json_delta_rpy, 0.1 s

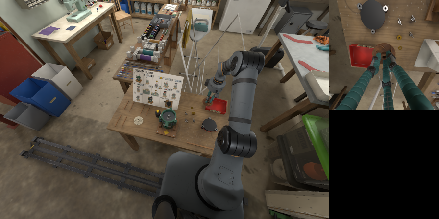R 637 0 173, 1 0 -100, -73 68 -1, 19. Base. Head 15 57. Camera 7 186 914, 52 14 -84, 25 -97 0

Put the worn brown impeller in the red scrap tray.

{"arm": {"position": {"x": 15.3, "y": -18.3, "z": -11.9}, "rotation": {"roll": 0.0, "pitch": -0.3, "yaw": -2.5}, "grip": 0.08}}
